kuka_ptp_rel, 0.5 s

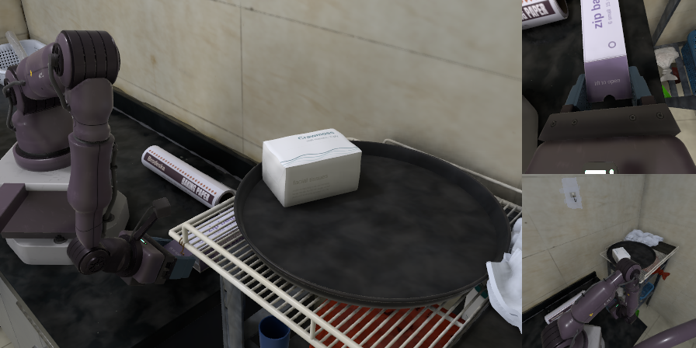R joints 49 61 -11 124 84 66 -7, 244 -136 836, 59 59 -55, 71 -71 0, 57. Camera 409 -832 1447, -1 85 -52, 100 1 0

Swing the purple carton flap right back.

PTP_REL {A1 -10.82, A2 -11.26, A3 -3.83, A4 7.21, A5 4.27, A6 -16.31, A7 5.72}
GRIP(54.0)
